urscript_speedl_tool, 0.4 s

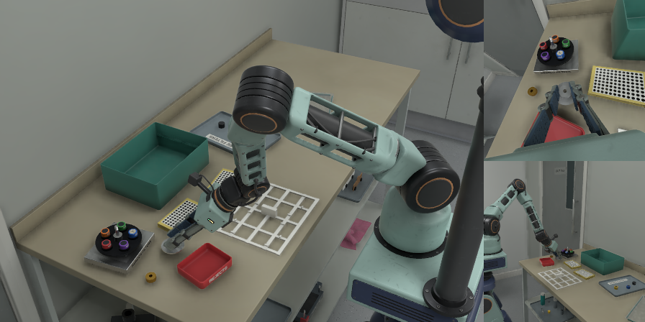R -192 981 1037, -69 71 9, 13 -1 99, 26. Base. Camera 1035, -1 59 81, 100 3 0

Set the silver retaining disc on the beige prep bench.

speedl(in_tool([-0.038, -0.001, 0.040, -0.01, 0.00, 0.00]), a=5)
rq_move(179)
set_base([0.000, 0.000, 0.000])
